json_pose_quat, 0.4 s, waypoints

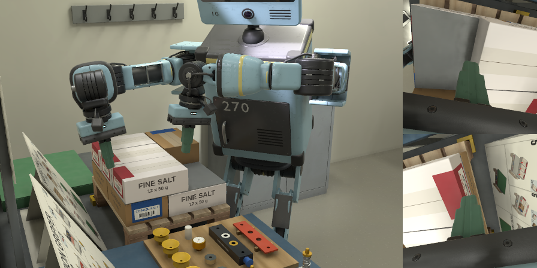R 617 -230 1019, -9 11 -99, 71 -69 -14, 0. L 455 -86 1022, 10 -9 -99, 71 -69 14, 0. Base. Camera 1535 399 1453, -88 -36 -31, -37 93 -1
{"right": {"position": [0.617, -0.230, 1.019], "rotation": [0.068, -0.918, -0.390, 0.019], "gripper": 0.000}, "left": {"position": [0.455, -0.086, 1.022], "rotation": [0.064, 0.918, 0.390, 0.029], "gripper": 0.000}, "base": [0.000, 0.000, 0.000]}

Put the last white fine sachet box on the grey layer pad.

{"right": {"position": [0.593, -0.209, 1.034], "rotation": [0.066, -0.875, -0.479, 0.024]}, "left": {"position": [0.394, -0.092, 1.035], "rotation": [0.062, 0.874, 0.480, 0.036]}, "base": [0.000, 0.000, 0.001]}
